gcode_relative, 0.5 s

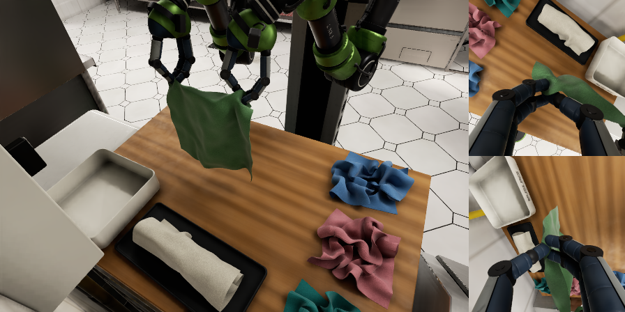R 556 -167 280, 27 -1 -96, -93 28 -26, 0, tips 0 -5 142, 12 6 144, -12 6 144. L 555 13 280, 37 0 -93, 38 -91 15, 0, tips 0 2 141, 12 -5 145, -12 -2 143. Base. Camera 960 251 600, -57 -39 -72, -50 87 -7

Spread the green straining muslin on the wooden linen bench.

T1 G91 G1 X40.0 Y54.8 Z10.3 A-1.5 B-1.6 C4.4 S0.0
T2 G91 G1 X40.5 Y59.1 Z10.8 A-1.2 B-2.1 C3.0 S0.0
